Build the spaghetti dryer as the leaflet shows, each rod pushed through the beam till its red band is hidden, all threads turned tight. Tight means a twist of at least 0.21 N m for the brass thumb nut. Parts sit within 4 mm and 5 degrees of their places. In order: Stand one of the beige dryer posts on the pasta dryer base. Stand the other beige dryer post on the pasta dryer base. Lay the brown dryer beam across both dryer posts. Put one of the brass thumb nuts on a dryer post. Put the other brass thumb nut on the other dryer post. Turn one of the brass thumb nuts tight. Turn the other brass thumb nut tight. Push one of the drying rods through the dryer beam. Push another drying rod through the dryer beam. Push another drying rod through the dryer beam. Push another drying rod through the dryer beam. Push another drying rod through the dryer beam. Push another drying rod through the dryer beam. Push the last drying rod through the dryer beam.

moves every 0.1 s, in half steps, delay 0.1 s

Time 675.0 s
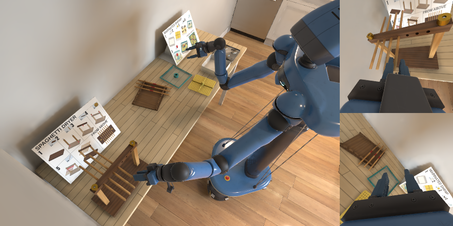C554 R535731542423557529477434571044e607771515 L469738337420559513548549573018e570756357

L524498584513498491500
L514520601517498488500
L510534606519498488500
L510536604517498488507
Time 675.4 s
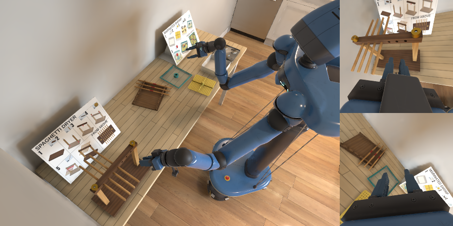C554 R535731542423557529477434571044e608771515 L474742360425563519550534580018e570761366

L512536601517498488500
L514536601517496488500
L514538601515496490500
L514538601515498490500
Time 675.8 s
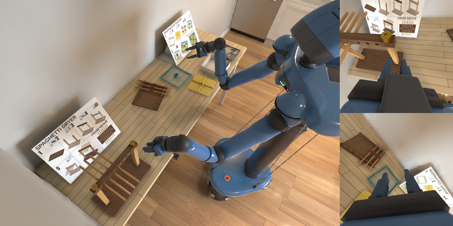C554 R535731542423557529477434571044e607771515 L477750382430566525549520584025e573767377

L514536601515498489500
L514534601515498489500
L516534601515498490500
L516534601513496493500
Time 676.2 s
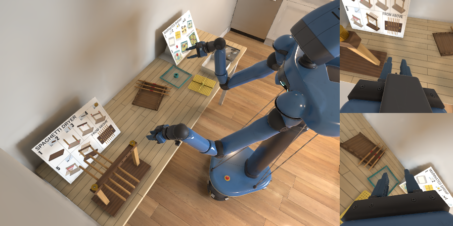C554 R535731542423557529477434571044e607771515 L480759405434569531549507587025e577772387

L516534601513496493500
L514532601513498491500
L514534601513498491500
L512532599511496493500
